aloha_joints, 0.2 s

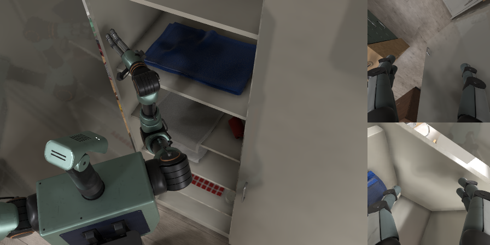R joints 50 -4 137 4 -105 -35, 559 -199 784, 98 13 -12, 3 55 83, 116, tips 0 -67 146, 12 67 147, -12 66 146. L joints 15 128 136 -51 75 -54, 314 327 581, 0 0 -100, 0 -100 0, 126, tips 0 75 145, 12 -74 147, -12 -74 147. Torso joints 926. Camera -436 -177 1691, 55 -11 -83, -29 -96 -6
[0.266, 2.242, 2.380, -0.896, 1.315, -0.945, 1.00, 0.000, 0.075, 0.145, 0.012, -0.074, 0.147, -0.012, -0.074, 0.147, 0.881, -0.070, 2.390, 0.070, -1.826, -0.607, 0.92, 0.000, -0.067, 0.146, 0.012, 0.067, 0.147, -0.012, 0.066, 0.146, 0.926]

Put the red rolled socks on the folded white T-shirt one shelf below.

[0.264, 2.250, 2.380, -0.891, 1.308, -0.949, 1.00, 0.000, 0.075, 0.145, 0.012, -0.074, 0.147, -0.012, -0.074, 0.147, 0.776, 0.050, 2.442, 0.405, -1.661, -0.259, 0.92, 0.000, -0.067, 0.146, 0.012, 0.067, 0.146, -0.012, 0.066, 0.146, 0.926]
